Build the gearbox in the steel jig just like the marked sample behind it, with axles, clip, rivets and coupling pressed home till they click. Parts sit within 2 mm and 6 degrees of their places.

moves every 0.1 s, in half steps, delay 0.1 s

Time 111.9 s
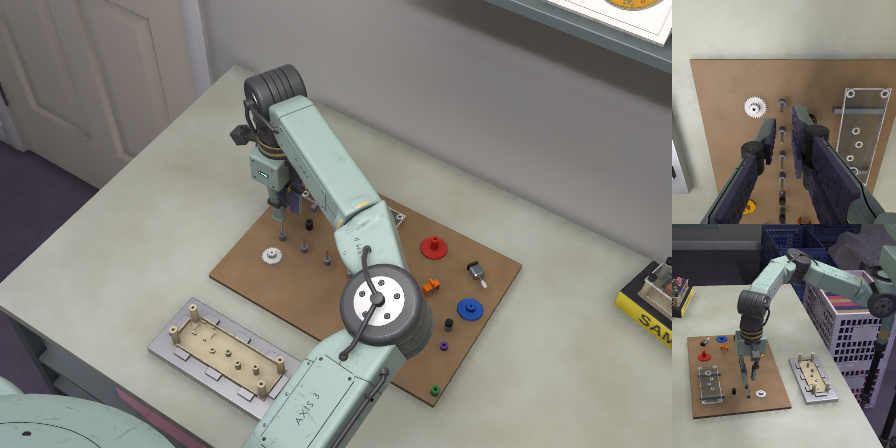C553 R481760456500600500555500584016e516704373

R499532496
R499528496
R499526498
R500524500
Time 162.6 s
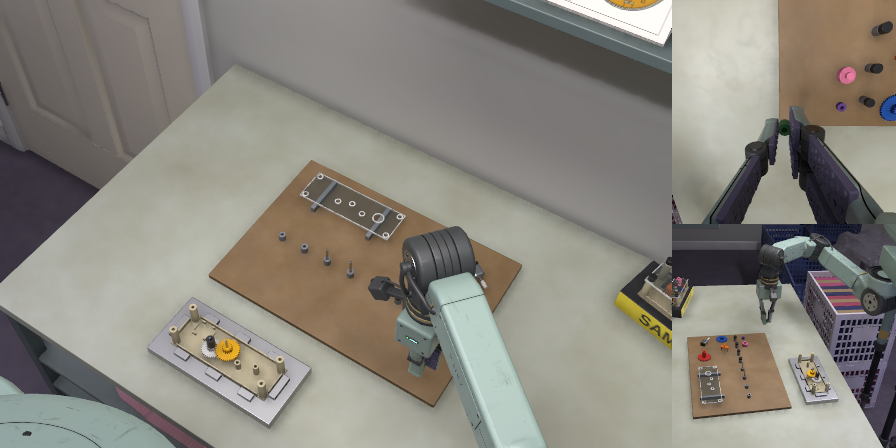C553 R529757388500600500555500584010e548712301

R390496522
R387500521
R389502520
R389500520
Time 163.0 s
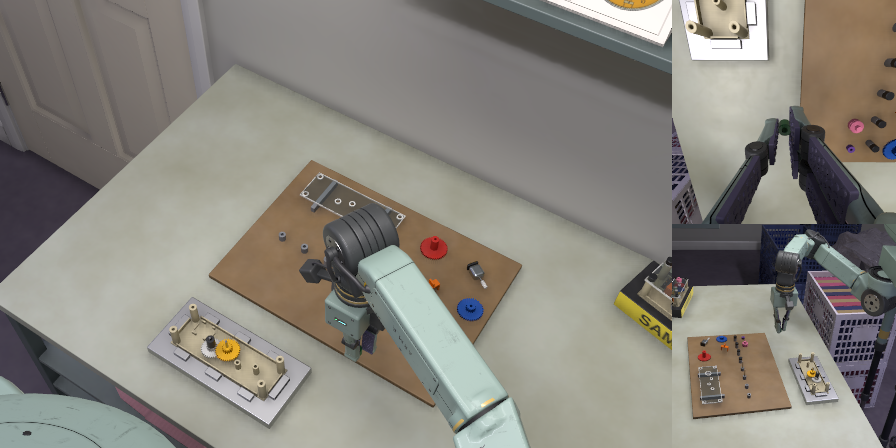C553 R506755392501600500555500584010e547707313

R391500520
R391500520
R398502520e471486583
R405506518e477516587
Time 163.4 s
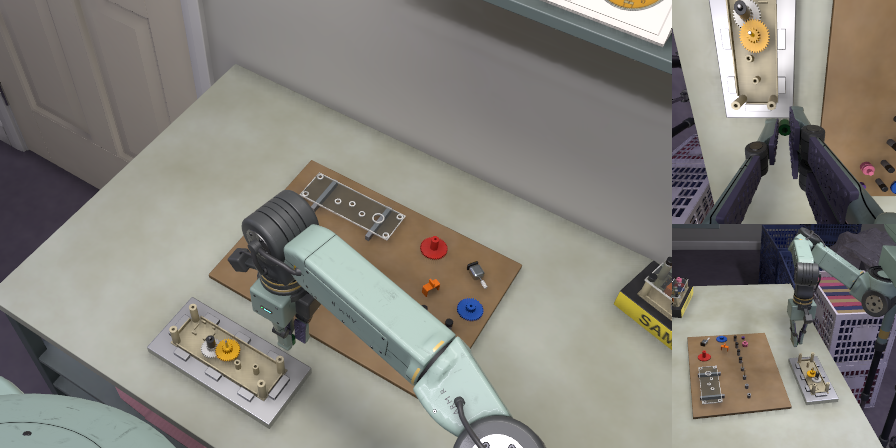C553 R482755396501600499555500584010e542701330

R417512517e477522581
R433520514e476510563
R451524510e481502543
R470530504e492508523
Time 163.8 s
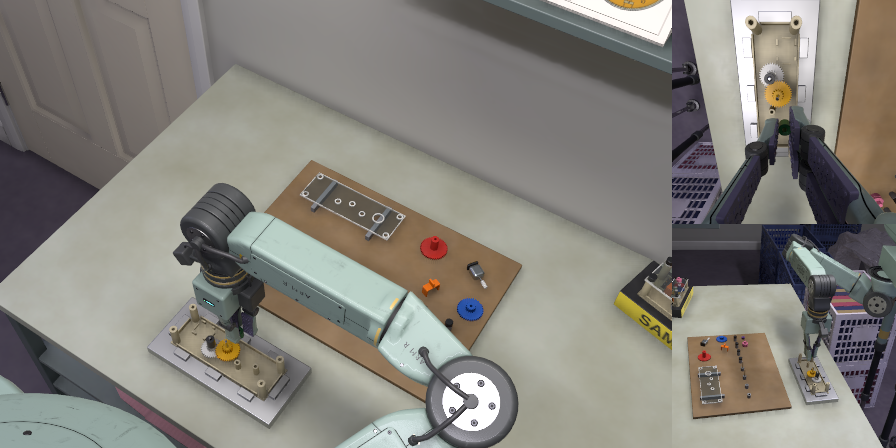C553 R463758400500600499555500584010e536702348

R490524501
R498514501
hold
hold
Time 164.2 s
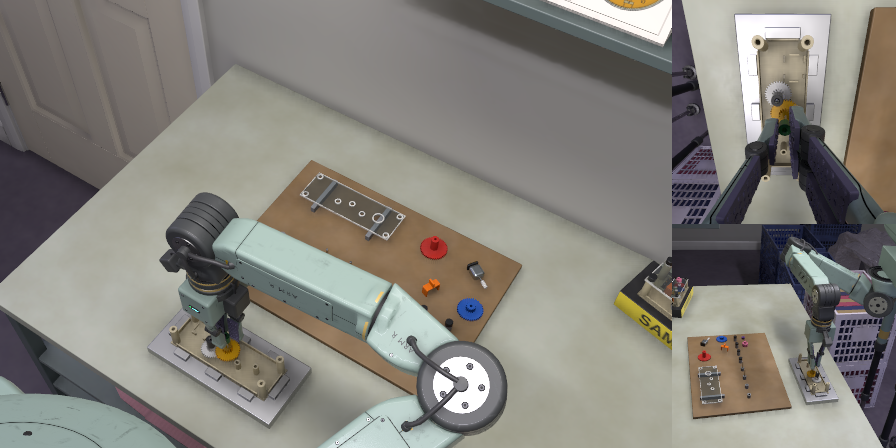C553 R461762400500600500555500584010e536704349

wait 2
R500500500
R500504500502500501500
R500510500
R500512500
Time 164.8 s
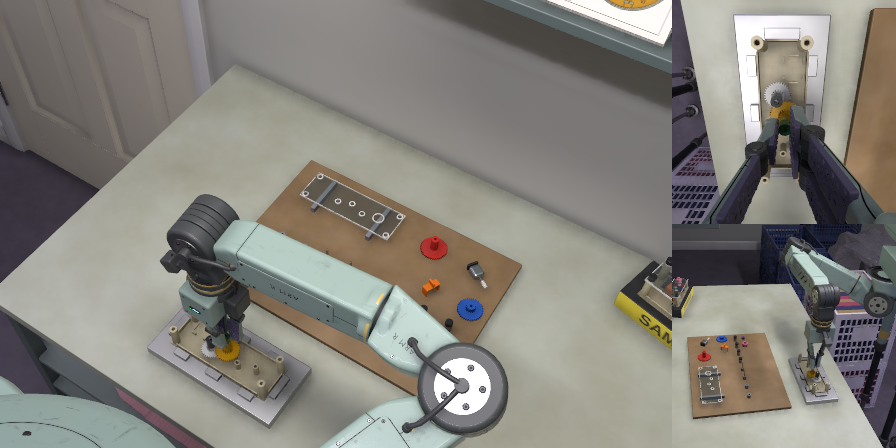C553 R461762400499600501555500584010e536704349

R500508500
R500504500
hold
hold
R500510500
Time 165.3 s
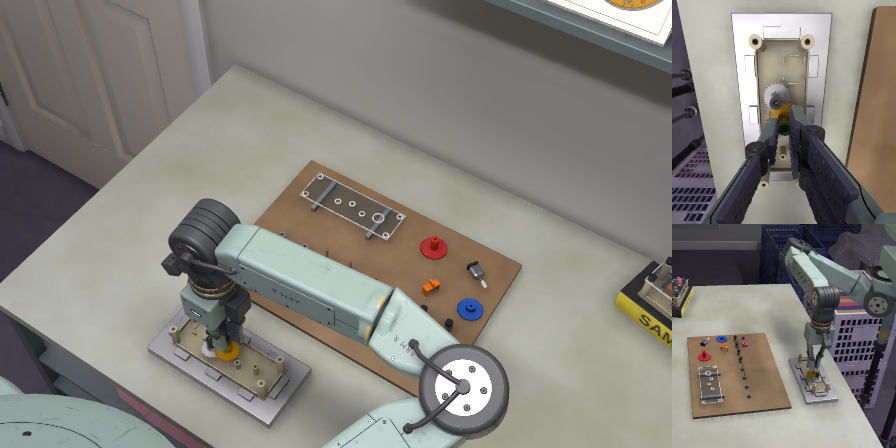C553 R461764401499600501555500584010e536705349

R500518500
R500516500
hold
hold
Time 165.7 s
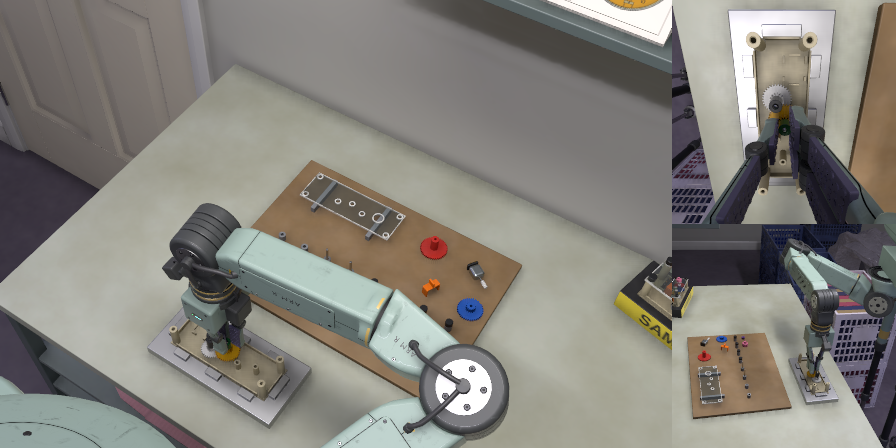C553 R461767401499600501555500584010e536706349

hold
R500498500500500500510
R500498500500500500505
R500500500
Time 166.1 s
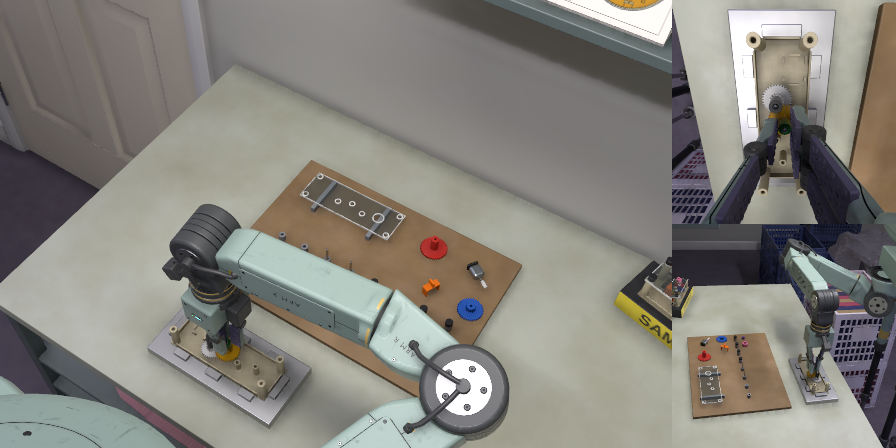C553 R461766400499600501555500584015e536706349

hold
R500490500
R501468502
R512458513
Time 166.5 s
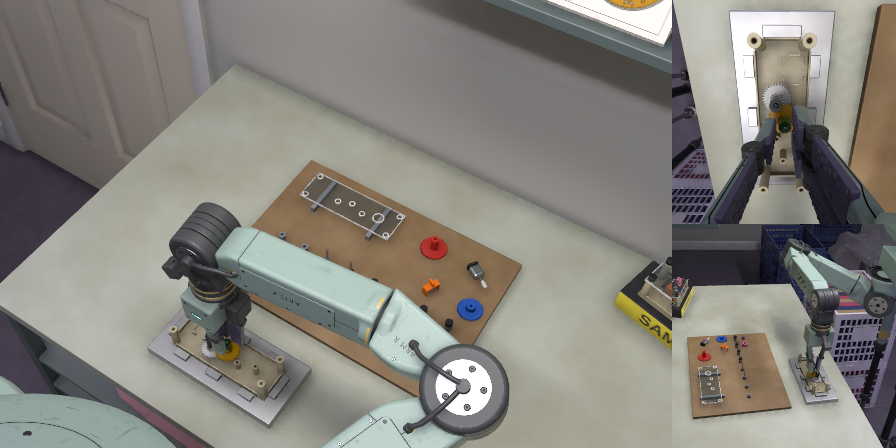C553 R461765401499600501555500584016e536706349

R530462533
R550476554
R563492570
R569504576499500498500
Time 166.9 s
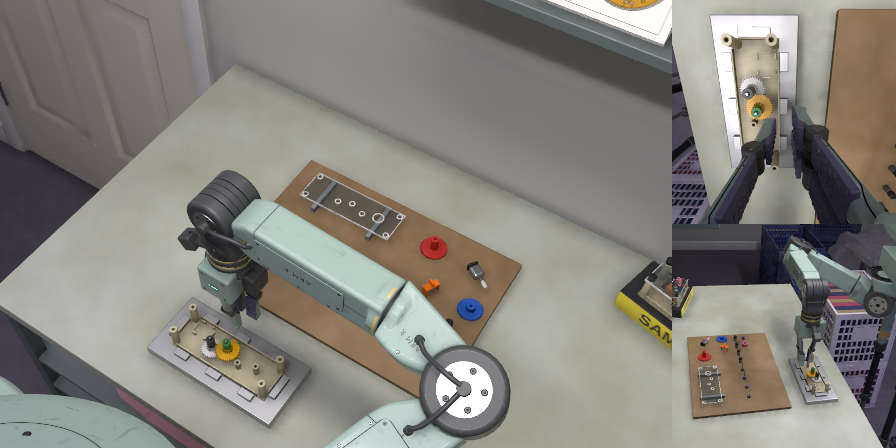C553 R469758409499600501555500584016e536704348

R566510575
R569512576
R566512575
R563512570
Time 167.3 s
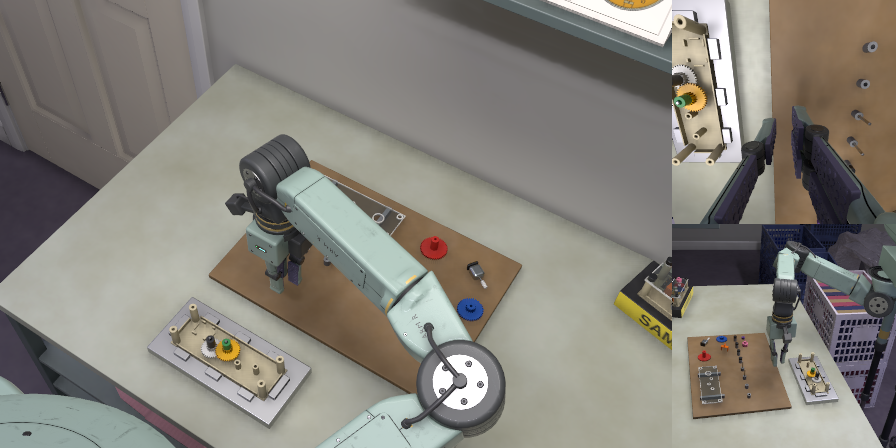C553 R483760425499600500555501584016e536707351

R554510562
R548510555
R542510546
R534512538
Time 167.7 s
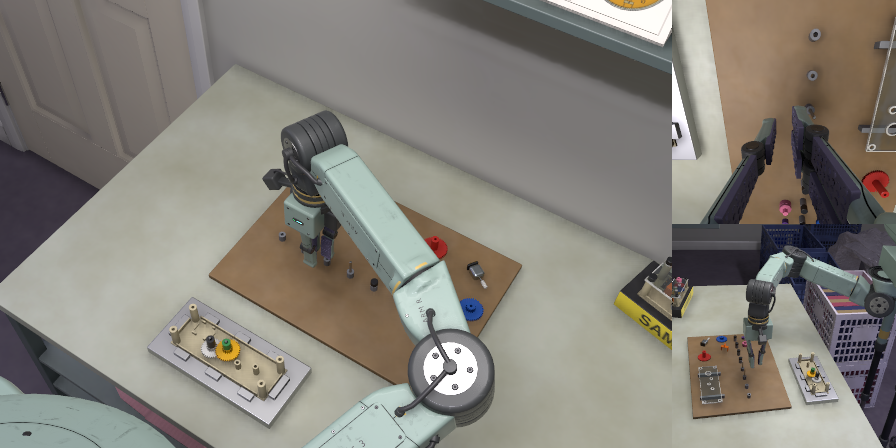C553 R495762438499600500555501584016e534710356

R525512528
R516512519
R507506509
hold
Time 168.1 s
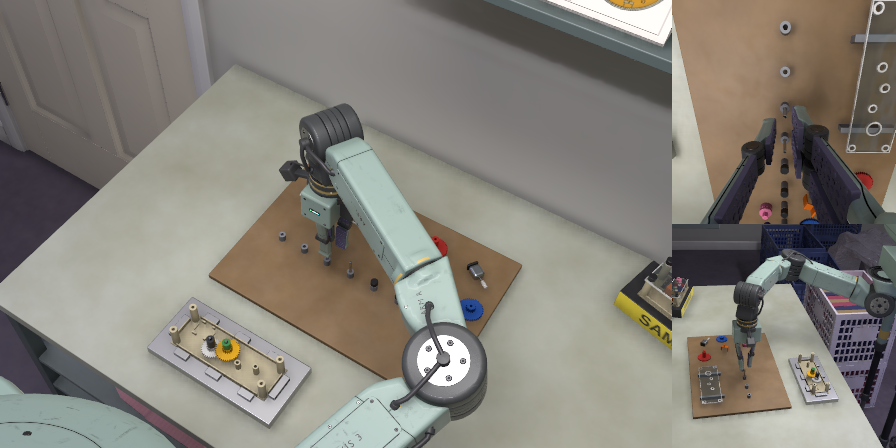C553 R500764443499600500555500584016e533712359

R500498500499500498500
hold
hold
hold
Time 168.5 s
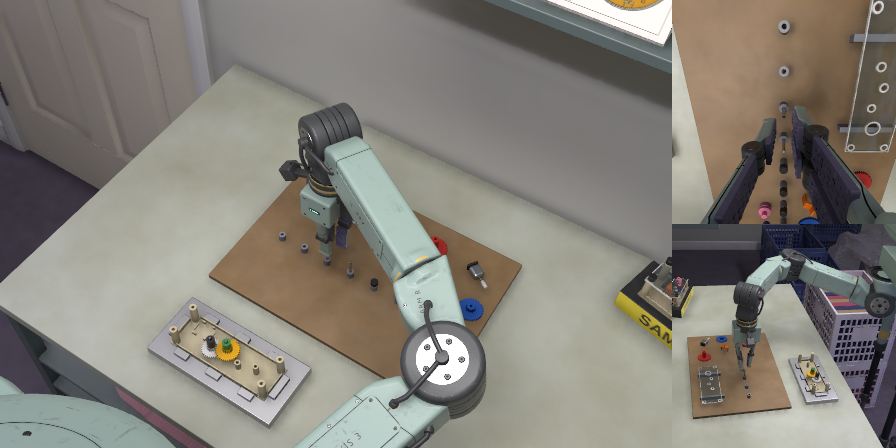C553 R500764443500600500555500584016e532712359

R500510500
R498522501
R500528500
R500526500
R500516500
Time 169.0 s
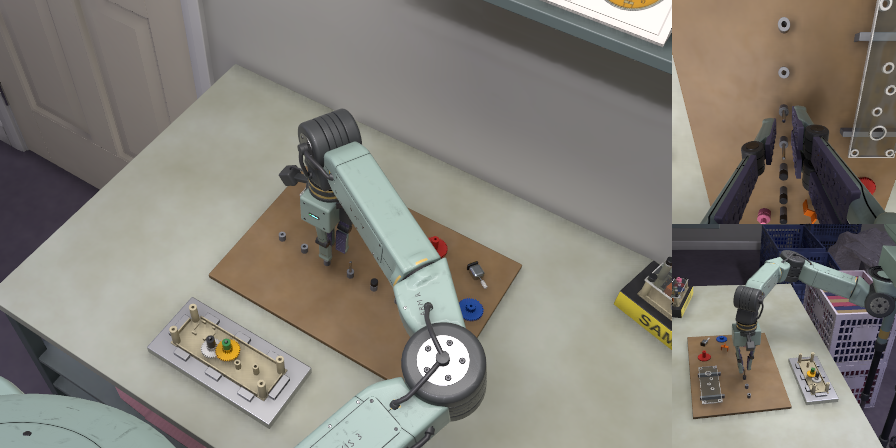C553 R499768443500600500555500584016e533714359

hold
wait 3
R500500500500500500484
hold
hold
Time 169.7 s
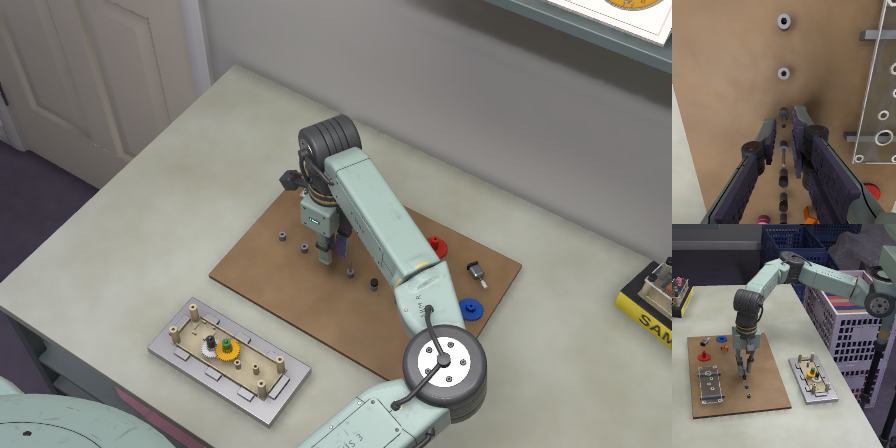C553 R499770443500600500555500584015e533715359

hold
hold
hold
hold
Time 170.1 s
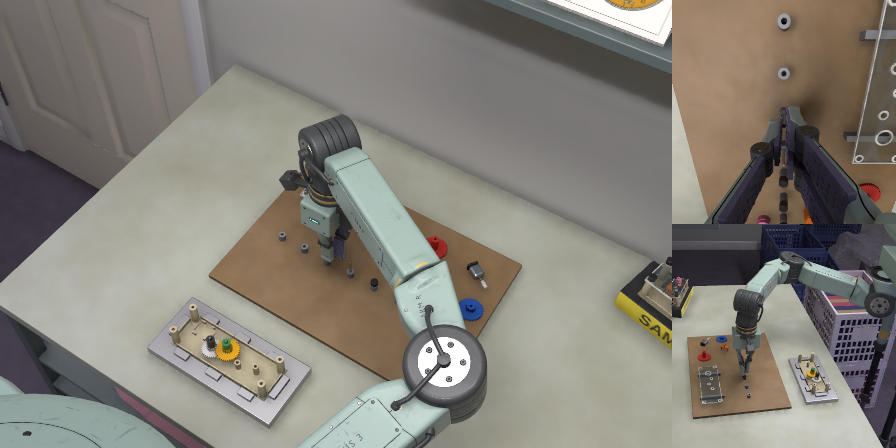C553 R499770443500600500555500584003e533715359

hold
R500488500
R500466500
R497440497
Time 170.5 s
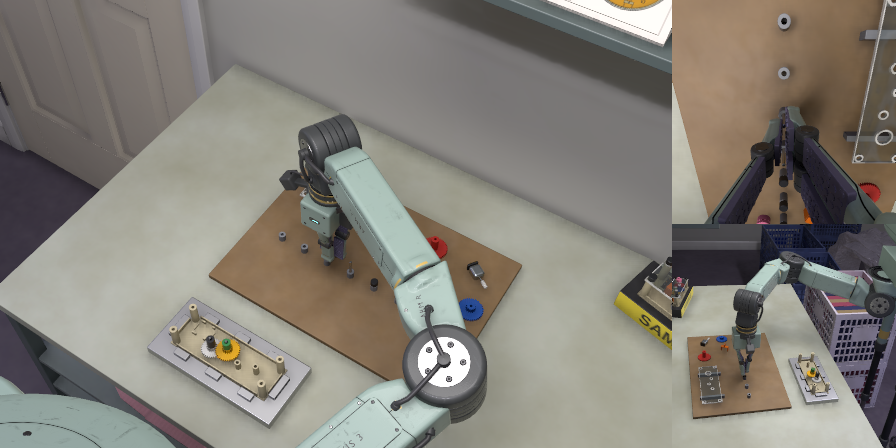C553 R499769443500600500555500584003e533714359

R493422491
R482422472
R461440442
R446464419
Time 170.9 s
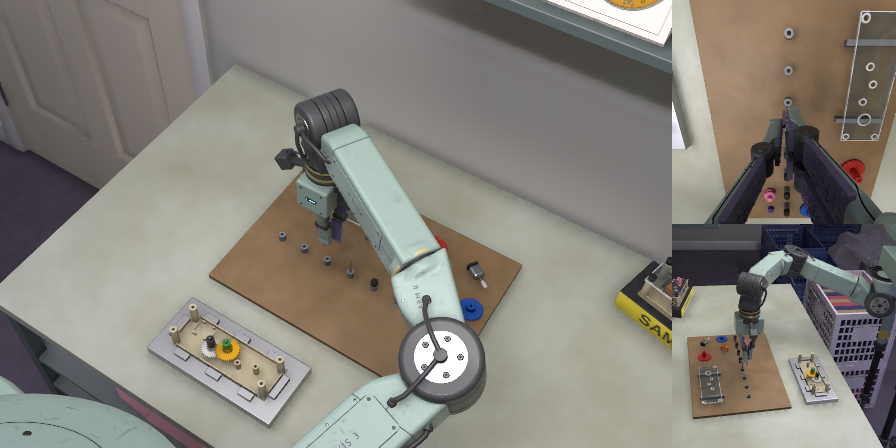C553 R498754441500600500555500584003e532707358

R439484409
R436498406
R436502406
R436502406
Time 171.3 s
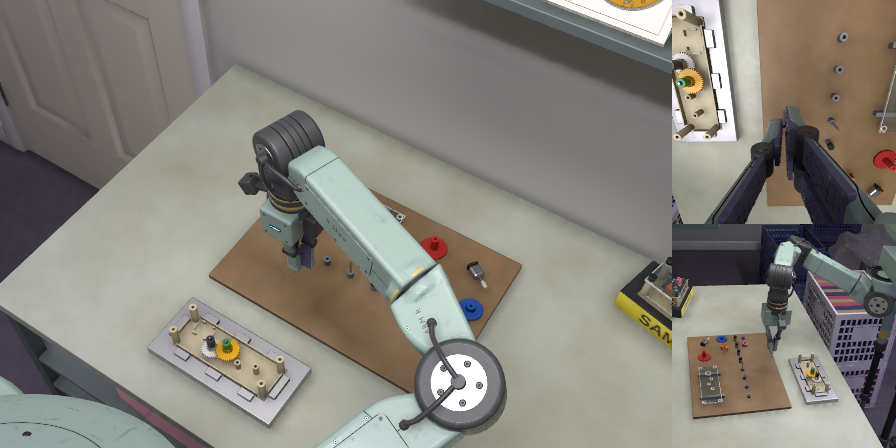C553 R486750422501600501555499584003e536702348

R437502408
R438508411e510496476
R446518419e508504485
R459534441e510510491
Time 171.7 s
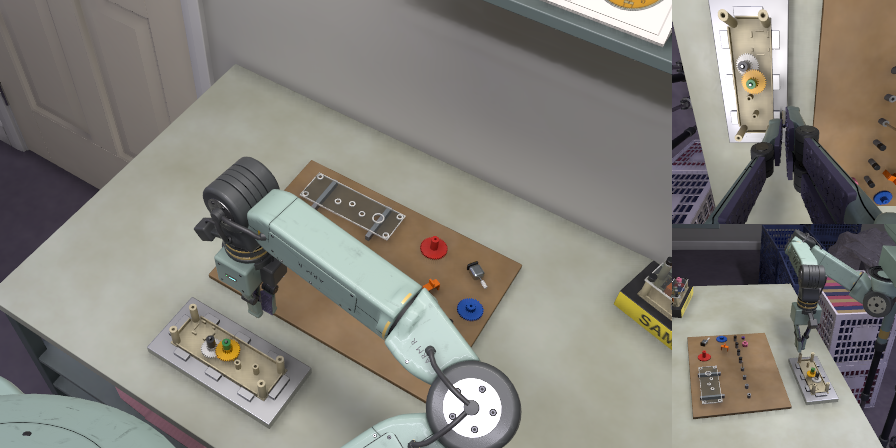C553 R472750403501600501555499584003e538700341

R476548465
R489552484
R496544495
R498528501
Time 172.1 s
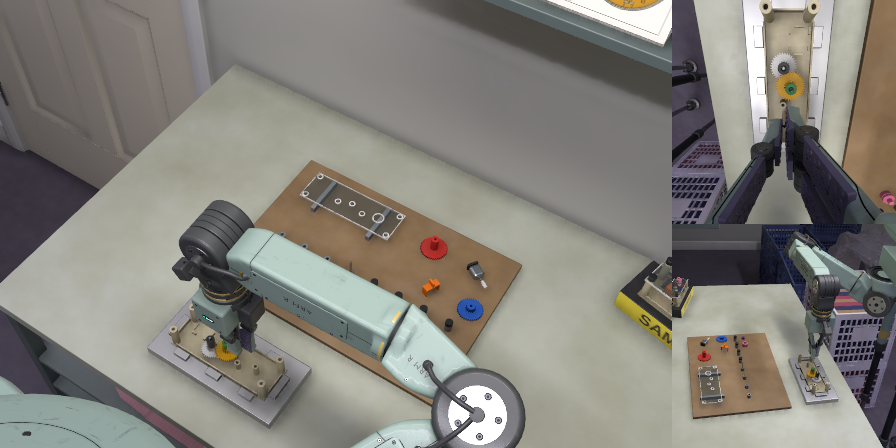C553 R467759394501600500555500584003e539702341

R500514500
hold
hold
hold
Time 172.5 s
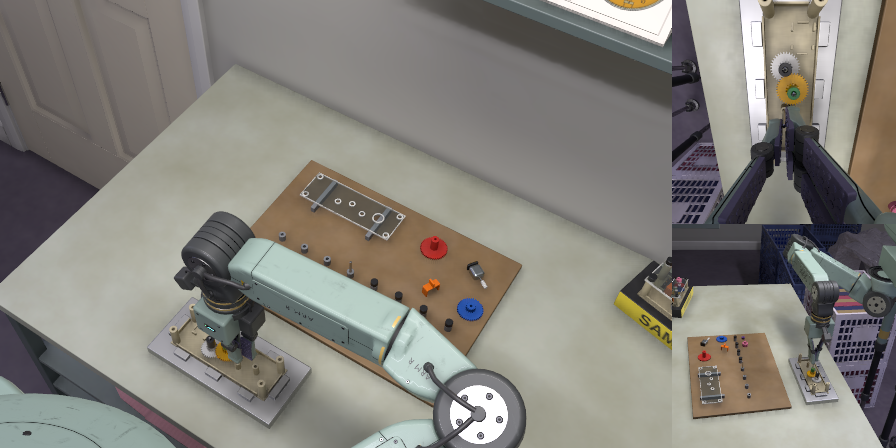C553 R467763394500600500555500584003e540704341

hold
R499502502
R499504502499500498500
R500510500
R500512500
R500510500
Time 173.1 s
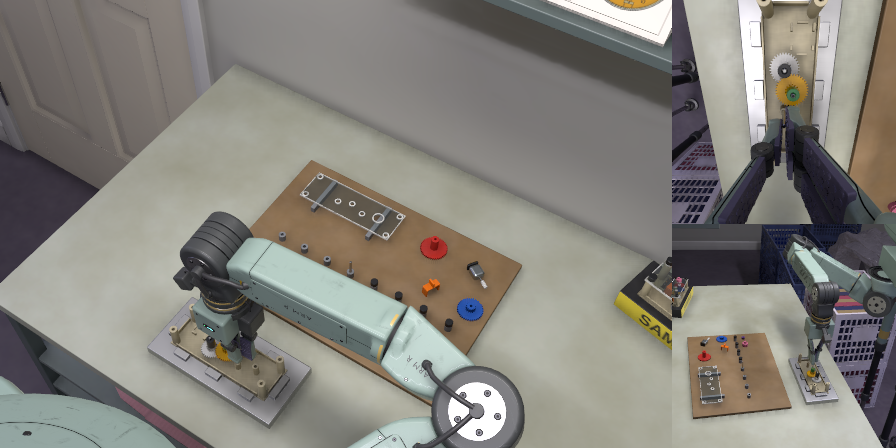C553 R466764394501600500555500584003e539704342

hold
hold
hold
R500508500
R500516500
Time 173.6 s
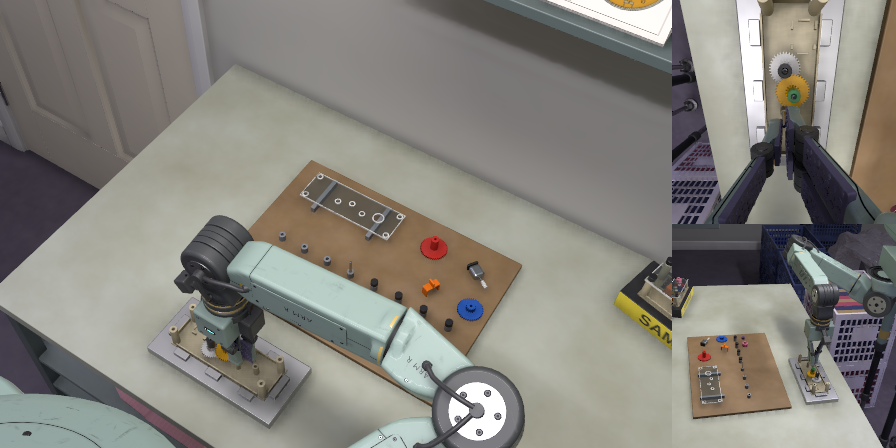C553 R466765394501600500555500584003e539704342

R500518500
R500514500
R500514500
R500518500
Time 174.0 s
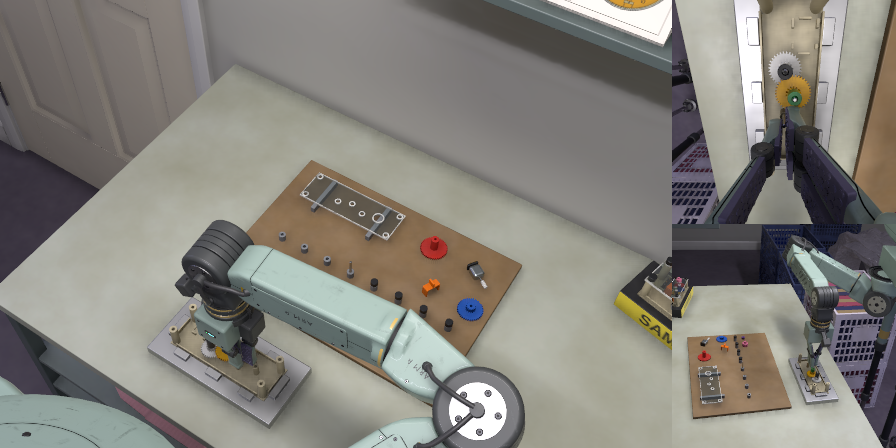C553 R466767394501600500555499584002e540705342

hold
hold
R500510500
R500502500
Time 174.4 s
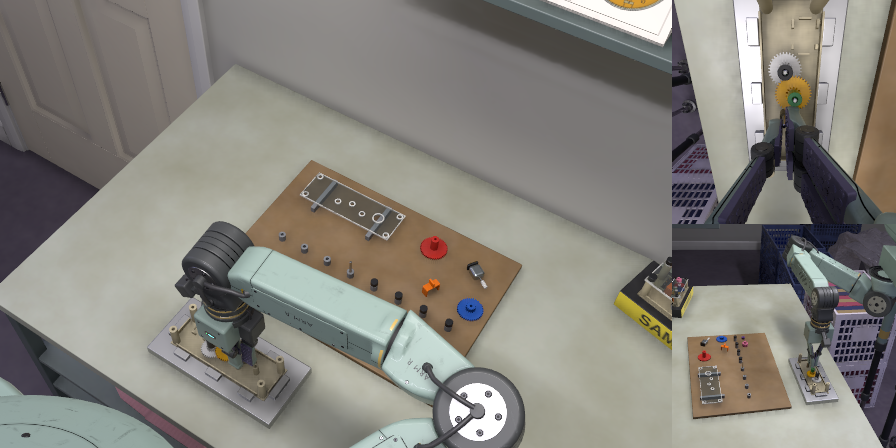C553 R466768394501600500555499584002e540705342

R500498500
R500496500
hold
hold
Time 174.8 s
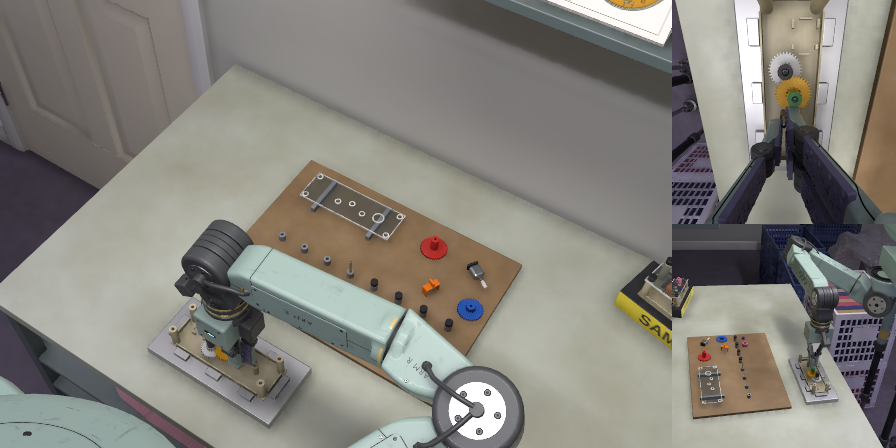C553 R466767394501600500555500584003e539705342

hold
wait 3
R502502499500500500510
R502502499500500500507
R500502500
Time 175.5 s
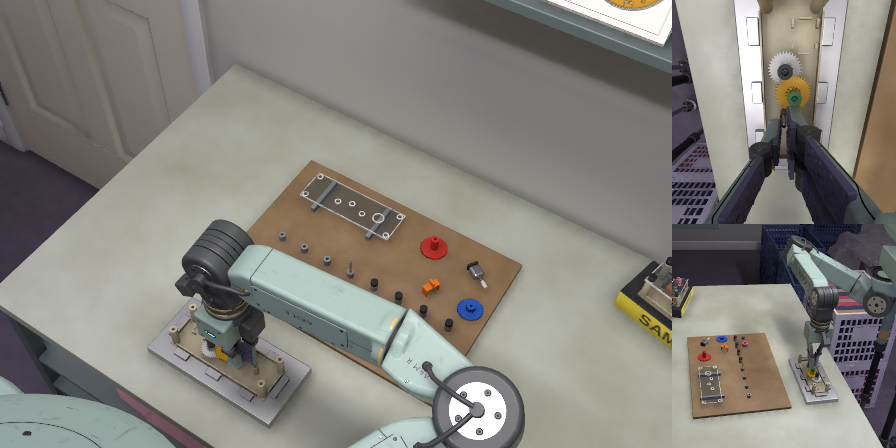C553 R466767394501600500555500584008e540705342

hold
R500496500500500500509
R500476500
R507456502
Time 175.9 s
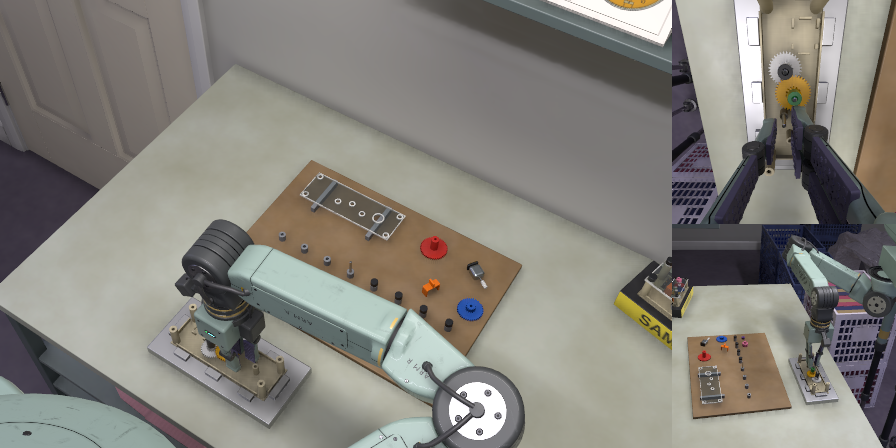C553 R466767394501600500555500584018e540705342

R532450510500506500500
R564456520500510500500
R589472527500512500500
R602488532500514500500
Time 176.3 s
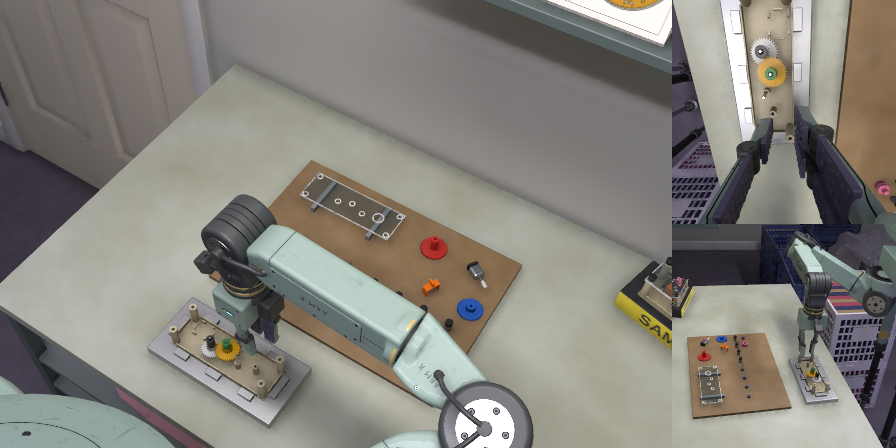C553 R476757397501600500559500581022e541702337

R607498533500516500500
R611500534500516500500
R607502533501518498500
R607502533501518498500
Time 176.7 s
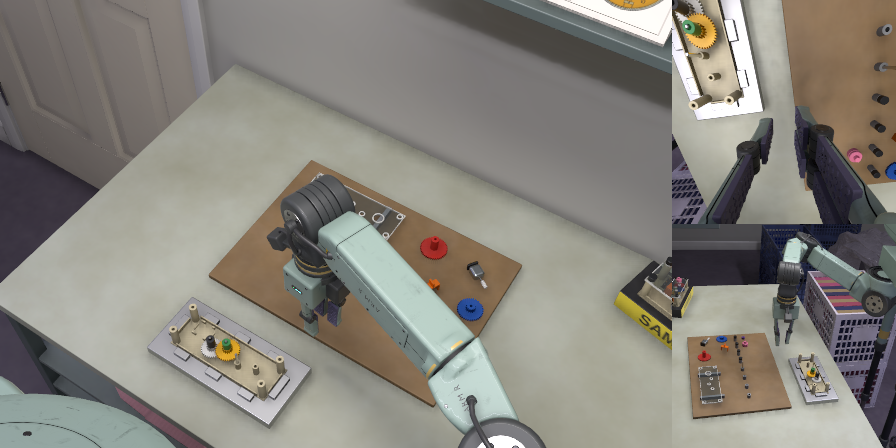C553 R499756404500600500568500574022e544706328

R607500535499518498500
R607500535500518500500
R609500534502518499500
R609502534501518498500
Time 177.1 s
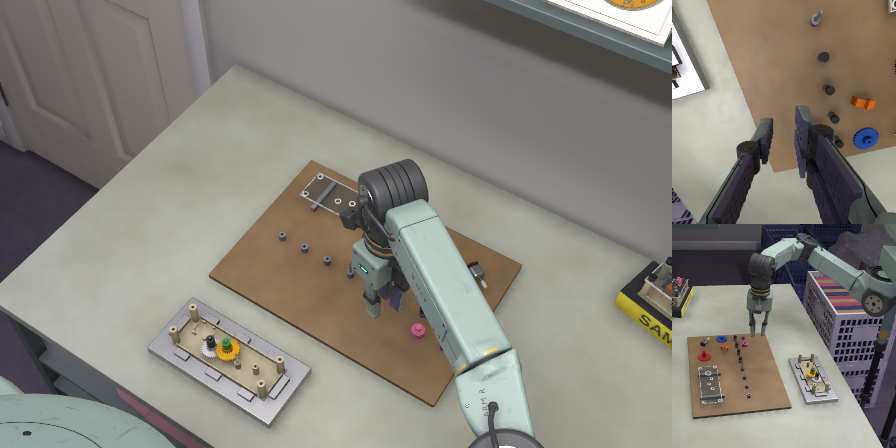C553 R522756411500600499577501564022e546708326

R607502533501518498500
R603506534501516498500
R596518531502516499500
R580532528501514498500
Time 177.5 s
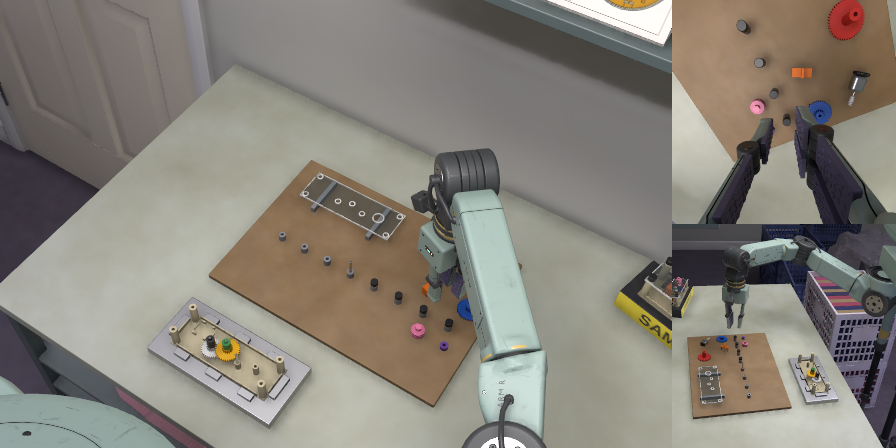C553 R544757418500600500584501554022e546710328

R555548518501514498500
R528554513501512498500
R512550505
R503540503
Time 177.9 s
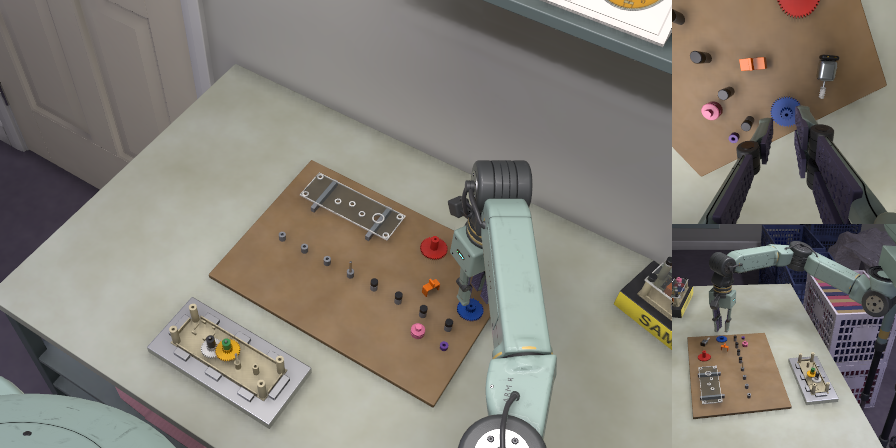C553 R554767421500600500589500545022e546715332

R498522501
hold
hold
hold
R500506500
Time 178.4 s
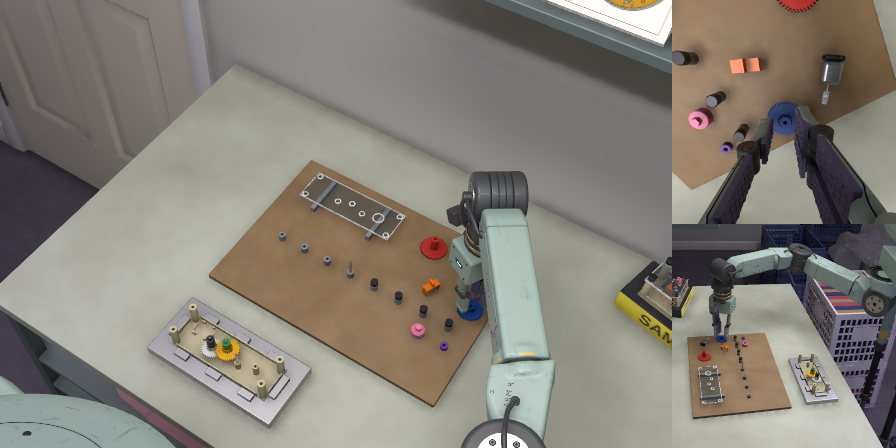C553 R554771421500600500589500546022e547717332

R500514500
R502520501
R501518502
R500510500
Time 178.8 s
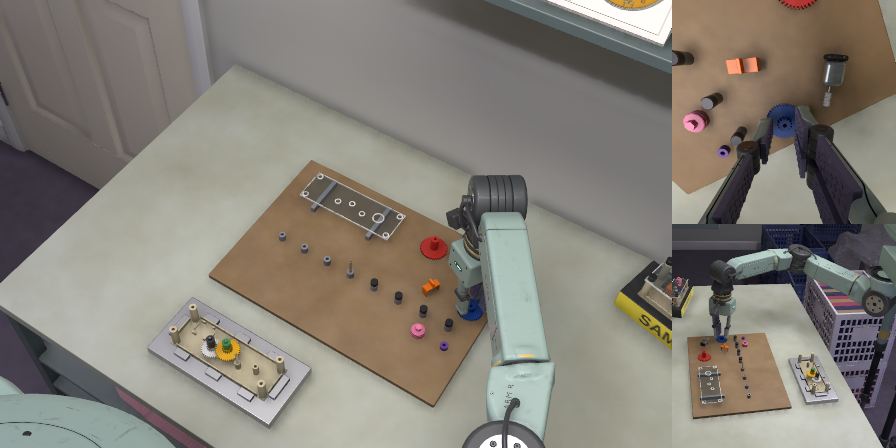C553 R555773422500600500589500545022e547718332

hold
hold
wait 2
R500500500500500500478
hold
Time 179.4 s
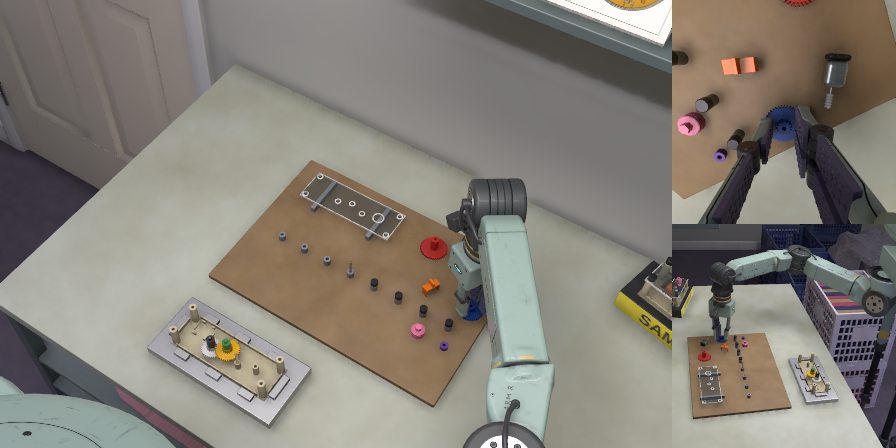C553 R555775422500600500589500546022e547719331

hold
hold
hold
hold
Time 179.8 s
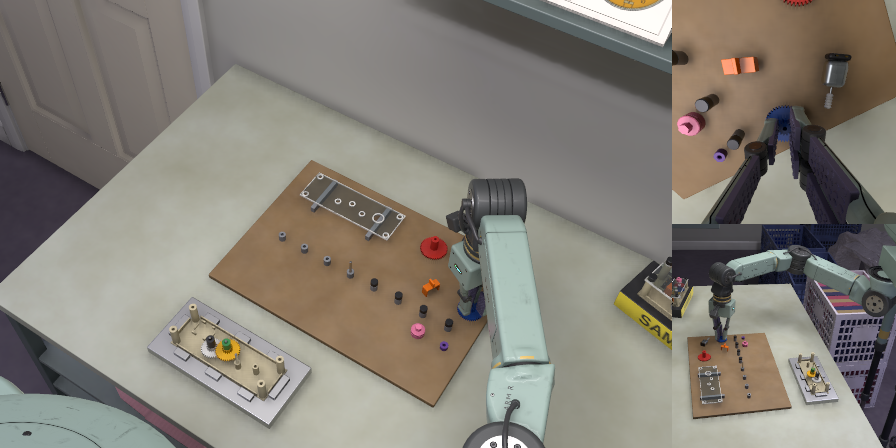C553 R555775422500600500589500546011e547719331

hold
hold
R500488500
R500464500
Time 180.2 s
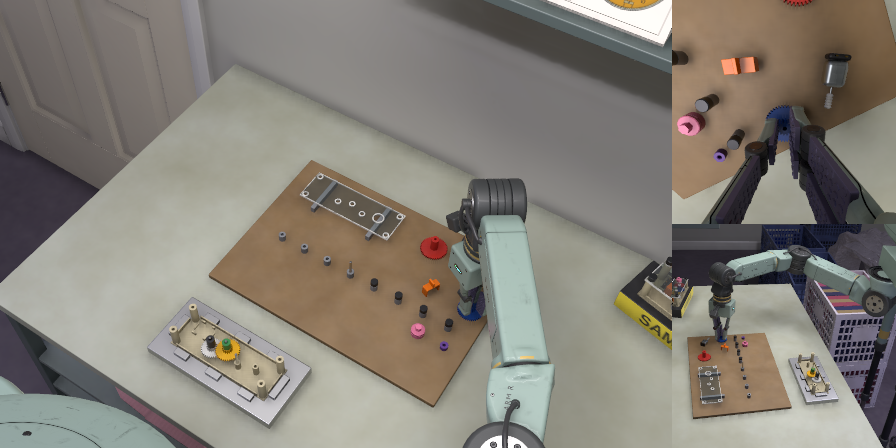C553 R555775422500600500589500546011e547719331

R494438500
R482418495
R457422487
R428442479
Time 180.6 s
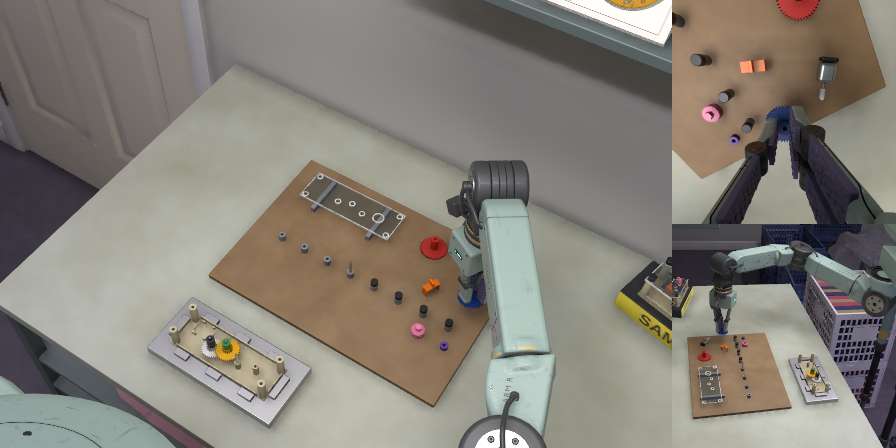C553 R553763421500600500589499546011e546713331

R403466471
R391486468
R391498468
R387502467
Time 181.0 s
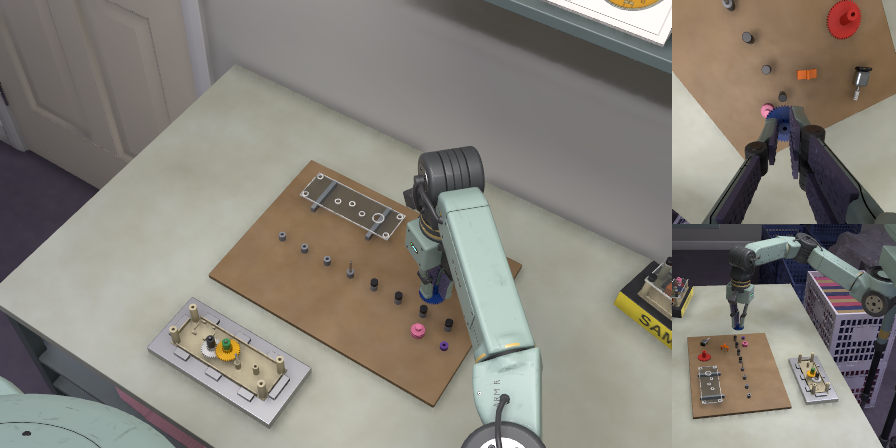C553 R535754416501600501589498546011e545707327

R389500466e499496498
R390500468e497494505
R387502467
R390502468
